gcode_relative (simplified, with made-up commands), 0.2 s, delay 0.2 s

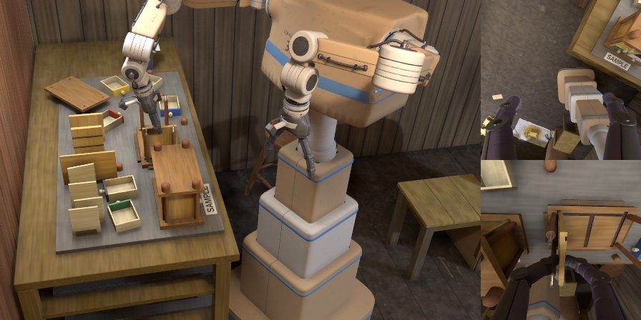R 393 -328 146, -25 9 -96, -48 -87 5, 3, tips 0 -9 145, 0 11 146. L 360 196 322, 0 0 -100, 0 -100 0, 126, tips 0 75 146, 0 -74 147. Base. Camera 1243 956 1205, -54 -58 -61, -75 66 4

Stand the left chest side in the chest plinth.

T1 G91 G1 X1.7 Y3.3 Z-4.8 A0.0 B0.0 C0.0 S0.0
